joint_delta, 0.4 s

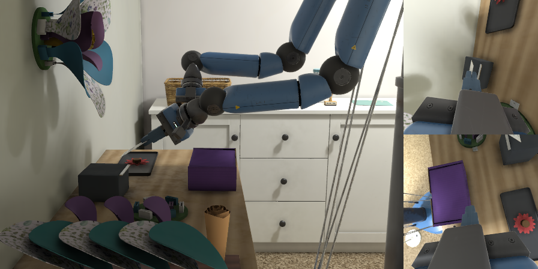R joints 1 18 76 32 -91 -85, 555 -104 928, 4 53 -85, 100 -8 0, 0. L joints -7 11 73 24 -28 -112, 673 98 932, 80 -30 -52, -52 6 -85, 0. Torso joints 802. Base. Camera 560 1502 1253, -2 -98 -21, -100 3 0

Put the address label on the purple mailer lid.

R500501498500501500501 L407384636314506719499 B500500500
